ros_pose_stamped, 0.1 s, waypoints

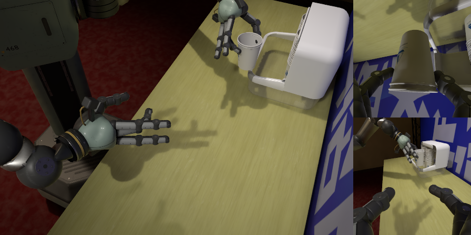R 549 226 272, -49 86 -14, 87 50 0, 54, tips 0 -37 145, 23 103 129, 0 35 147, -23 103 129. L 366 614 210, 71 19 -68, -24 97 2, 61, tips 0 43 145, 23 -97 134, 0 -36 146, -23 -94 136. Camera 1015 163 781, -61 21 -77, 34 94 -1
right_pose: {position: {x: 0.5494, y: 0.2261, z: 0.2719}, orientation: {x: -0.378, y: -0.655, z: -0.329, w: 0.566}}
right_gripper: {position: 0.0543}
right_thumb: {thumb_x: 0.0000, thumb_y: -0.0371, thumb_z: 0.1449}
right_index: {index_x: 0.0230, index_y: 0.1031, index_z: 0.1286}
right_middle: {middle_x: 0.0000, middle_y: 0.0349, middle_z: 0.1467}
right_ring: {ring_x: -0.0230, ring_y: 0.1031, ring_z: 0.1286}
left_pose: {position: {x: 0.3663, y: 0.6144, z: 0.2100}, orientation: {x: -0.105, y: 0.911, z: 0.059, w: 0.394}}
left_gripper: {position: 0.0609}
left_thumb: {thumb_x: 0.0000, thumb_y: 0.0430, thumb_z: 0.1447}
left_index: {index_x: 0.0230, index_y: -0.0969, index_z: 0.1342}
left_middle: {middle_x: 0.0000, middle_y: -0.0356, middle_z: 0.1464}
left_ring: {ring_x: -0.0230, ring_y: -0.0943, ring_z: 0.1356}

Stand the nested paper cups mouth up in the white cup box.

right_pose: {position: {x: 0.5486, y: 0.2274, z: 0.2701}, orientation: {x: -0.379, y: -0.650, z: -0.331, w: 0.570}}
right_gripper: {position: 0.0531}
right_thumb: {thumb_x: 0.0000, thumb_y: -0.0369, thumb_z: 0.1451}
right_index: {index_x: 0.0230, index_y: 0.1025, index_z: 0.1289}
right_middle: {middle_x: 0.0000, middle_y: 0.0349, middle_z: 0.1474}
right_ring: {ring_x: -0.0230, ring_y: 0.1025, ring_z: 0.1289}
left_pose: {position: {x: 0.3446, y: 0.6695, z: 0.1995}, orientation: {x: -0.226, y: 0.893, z: 0.104, w: 0.376}}
left_gripper: {position: 0.0461}
left_thumb: {thumb_x: 0.0000, thumb_y: 0.0401, thumb_z: 0.1444}
left_index: {index_x: 0.0230, index_y: -0.0985, index_z: 0.1326}
left_middle: {middle_x: 0.0000, middle_y: -0.0306, middle_z: 0.1458}
left_ring: {ring_x: -0.0230, ring_y: -0.0943, ring_z: 0.1357}
